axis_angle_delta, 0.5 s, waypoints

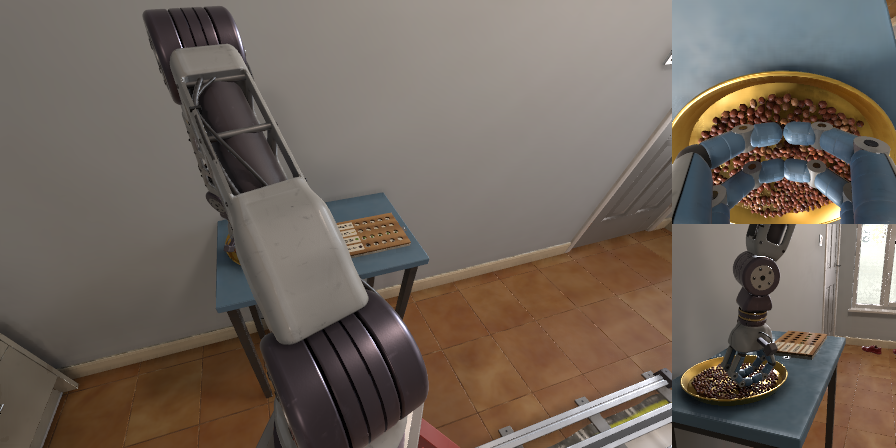R 644 -389 31, 2 -20 -98, 100 8 0, 1, tips 18 -9 130, 18 8 130, -18 6 131, -18 -6 131. Head -69 42. Camera 173 112 707, 27 -70 -66, -93 -36 0

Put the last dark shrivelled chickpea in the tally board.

position: -16.9 -10.4 1.6; rotation: -0.43 0.87 0.23 0.4; gripper: 0.0; thumb: 0.0 0.2 -0.1; index: 0.0 -0.5 -0.3; middle: 0.0 -0.7 -0.3; ring: 0.0 0.7 -0.4
